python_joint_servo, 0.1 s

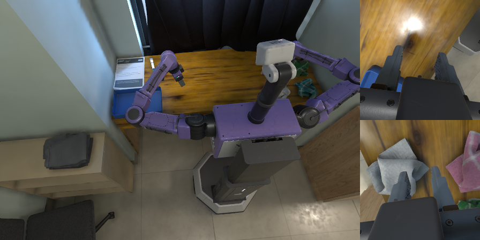R joints 130 66 45 108 -47 -89 -29, 478 -321 133, 0 9 -100, 100 -2 0, 34. L joints 70 77 122 116 -44 -110 4, 449 292 194, 8 -26 -96, -94 -33 1, 50. Torso joints 666. Base. Camera -342 318 1179, 47 0 -88, -8 -100 -4
right.servo_j([2.265, 1.144, 0.782, 1.880, -0.823, -1.559, -0.509])
right.gripper.move(0.034)
left.servo_j([1.220, 1.348, 2.138, 2.029, -0.761, -1.918, 0.072])
left.gripper.move(0.050)
torso.move(0.666)
base.move(0.000, 0.000, 0.000)

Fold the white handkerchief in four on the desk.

right.servo_j([2.278, 1.201, 0.737, 1.817, -0.884, -1.627, -0.585])
left.servo_j([1.235, 1.152, 2.117, 1.904, -0.801, -1.897, -0.036])
base.move(0.000, 0.000, 0.001)
